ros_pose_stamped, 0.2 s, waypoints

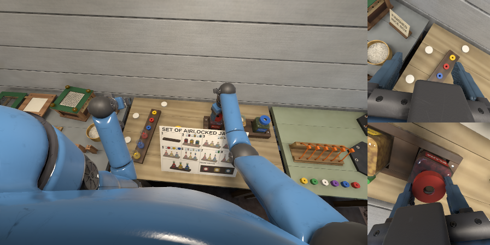R 616 -65 135, 1 0 -100, -67 74 0, 57. L 447 427 317, 58 33 -74, 50 -87 0, 94. Base. Camera 95 16 887, 49 12 -86, 24 -97 0
right_pose: {position: {x: 0.6157, y: -0.0646, z: 0.1348}, orientation: {x: -0.362, y: 0.932, z: 0.001, w: 0.004}}
right_gripper: {position: 0.0567}
left_pose: {position: {x: 0.4473, y: 0.4271, z: 0.3173}, orientation: {x: -0.902, y: -0.240, z: -0.346, w: 0.092}}
left_gripper: {position: 0.0940}
base: {forward: 0.0000, left: 0.0000, turn_left: 0.000}

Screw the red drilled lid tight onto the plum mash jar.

right_pose: {position: {x: 0.6159, y: -0.0645, z: 0.1360}, orientation: {x: -0.349, y: 0.937, z: 0.001, w: 0.003}}
right_gripper: {position: 0.0677}
left_pose: {position: {x: 0.4512, y: 0.4183, z: 0.3090}, orientation: {x: -0.910, y: -0.212, z: -0.347, w: 0.082}}
left_gripper: {position: 0.0760}
base: {forward: 0.0000, left: 0.0001, turn_left: 0.000}
